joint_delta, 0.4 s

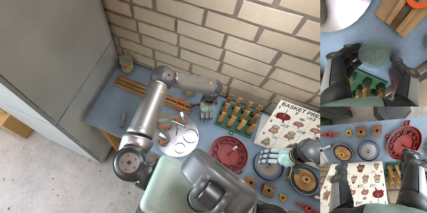R joints 143 63 -127 142 -80 22 74, 351 -292 267, -1 0 -100, 0 100 0, 126, tips 0 -75 145, 23 74 147, 0 74 147, -23 74 147. L joints 95 11 -126 80 -56 10 10, 563 78 24, -1 0 -100, 88 48 -1, 74, tips 0 48 145, 23 -38 147, 0 -43 147, -23 -36 146. Torso joints 781. Base. Camera -22 76 1291, 37 18 -91, 41 -91 -1

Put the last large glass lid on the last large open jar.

R500500500500500500501500 L560531535535446533531485t500482499i500511499m500512499r500508499
